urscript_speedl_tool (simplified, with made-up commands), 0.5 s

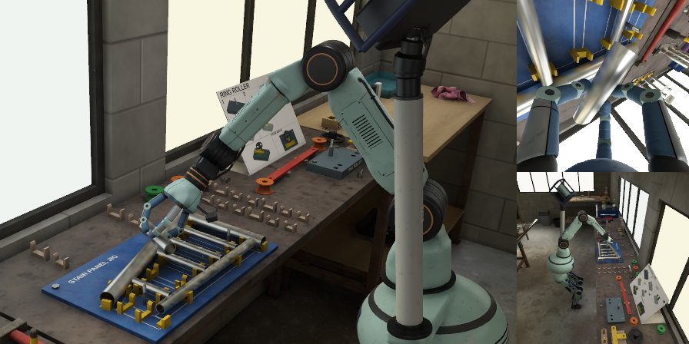R -195 766 1437, -56 72 -41, -56 -69 -45, 30, tips 0 -29 147, 15 13 143, -15 13 143. Base. Camera 1707, 3 38 92, 100 -7 0

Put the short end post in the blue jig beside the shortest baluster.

speedl(in_tool([0.180, 0.106, 0.103, 0.46, 0.32, -0.38]), a=5)
rq_move(227)
set_thumb([0.000, 0.000, 0.000])
set_index([0.000, 0.000, 0.000])
set_middle([0.000, 0.000, 0.000])
set_base([0.000, 0.000, 0.000])
